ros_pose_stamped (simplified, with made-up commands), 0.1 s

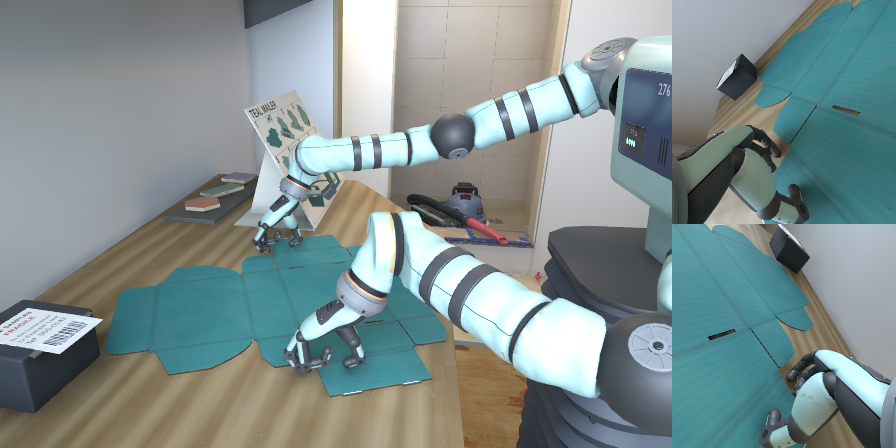R 668 -173 -2, -10 -5 -99, 85 51 -11, 25, tips 13 13 90, 14 64 90, 6 36 63. L 518 209 -1, -11 -2 -99, -98 -19 11, 25, tips 13 -13 90, 13 -65 90, 5 -37 62. Base. Camera 445 764 416, 11 -93 -35, -99 -12 0
right_pose: {position: {x: 0.6677, y: -0.1732, z: -0.0017}, orientation: {x: -0.491, y: -0.870, z: 0.047, w: 0.028}}
right_gripper: {position: 0.0246}
right_thumb: {thumb_x: 0.0130, thumb_y: 0.0131, thumb_z: 0.0904}
right_index: {index_x: 0.0136, index_y: 0.0641, index_z: 0.0896}
right_middle: {middle_x: 0.0056, middle_y: 0.0365, middle_z: 0.0627}
left_pose: {position: {x: 0.5185, y: 0.2093, z: -0.0015}, orientation: {x: 0.770, y: -0.635, z: -0.035, w: 0.042}}
left_gripper: {position: 0.0251}
left_thumb: {thumb_x: 0.0133, thumb_y: -0.0133, thumb_z: 0.0904}
left_index: {index_x: 0.0135, index_y: -0.0651, index_z: 0.0897}
left_middle: {middle_x: 0.0050, middle_y: -0.0368, middle_z: 0.0623}
base: {forward: 0.0000, left: 0.0000, turn_left: 0.000}

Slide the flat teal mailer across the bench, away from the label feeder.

right_pose: {position: {x: 0.6631, y: -0.1696, z: -0.0028}, orientation: {x: -0.489, y: -0.870, z: 0.053, w: 0.032}}
right_gripper: {position: 0.0267}
right_thumb: {thumb_x: 0.0133, thumb_y: 0.0130, thumb_z: 0.0905}
right_index: {index_x: 0.0126, index_y: 0.0677, index_z: 0.0937}
right_middle: {middle_x: 0.0056, middle_y: 0.0365, middle_z: 0.0628}
left_pose: {position: {x: 0.5162, y: 0.2071, z: -0.0012}, orientation: {x: 0.770, y: -0.635, z: -0.040, w: 0.046}}
left_gripper: {position: 0.0270}
left_thumb: {thumb_x: 0.0133, thumb_y: -0.0123, thumb_z: 0.0904}
left_index: {index_x: 0.0125, index_y: -0.0671, index_z: 0.0938}
left_middle: {middle_x: 0.0058, middle_y: -0.0368, middle_z: 0.0624}
base: {forward: 0.0001, left: 0.0002, turn_left: 0.000}
